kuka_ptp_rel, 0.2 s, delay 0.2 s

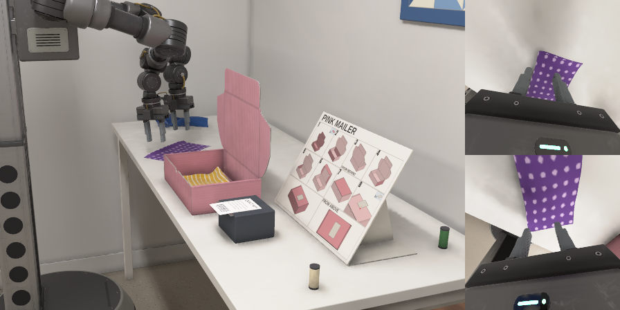R joints 73 -9 -115 88 -71 -21 139, 389 18 851, 8 -6 -99, 77 -63 10, 47. L joints 76 22 -115 88 -54 -14 25, 512 166 851, 8 -7 -99, 77 -63 10, 43. Torso joints 867. Base. Camera 87 -2035 1412, 27 92 -29, 96 -28 1

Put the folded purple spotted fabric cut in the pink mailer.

R: PTP_REL {A1 0.97, A2 1.99, A3 -0.19, A4 0.30, A5 2.58, A6 0.96, A7 -7.33}
R: GRIP(72.9)
L: PTP_REL {A1 -0.31, A2 -0.07, A3 1.06, A4 0.36, A5 -1.94, A6 -0.06, A7 5.30}
L: GRIP(73.0)
